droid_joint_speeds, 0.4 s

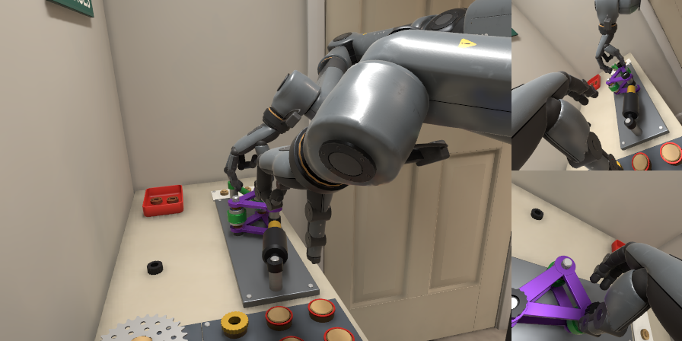R joints 52 77 -72 130 35 -72 93, 534 -205 105, -1 1 -100, 97 -25 -1, 49, tips 15 11 124, 26 76 125, 6 76 125, -13 40 67. L joints 31 76 -28 118 117 -50 -43, 516 148 184, 8 -32 -94, -25 91 -33, 96, tips 17 13 122, 29 -106 123, 6 -108 124, -13 -40 67. Torso joints 656. Base. Camera 602 583 395, -9 -95 -31, -99 12 -5

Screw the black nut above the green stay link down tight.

[-0.03, 0.07, 0.04, -0.11, 0.03, 0.14, -0.11, 0.61, 0.001, 0.012, -0.002, 0.000, 0.000, 0.000, 0.000, 0.000, 0.000, 0.000, 0.000, 0.000, 0.00, 0.02, 0.00, 0.04, -0.01, 0.02, 0.02, 0.00, 0.000, 0.000, 0.000, 0.000, 0.000, 0.000, 0.000, 0.000, 0.000, 0.000, 0.000, 0.000, 0.000, 0.000, 0.000, 0.003]
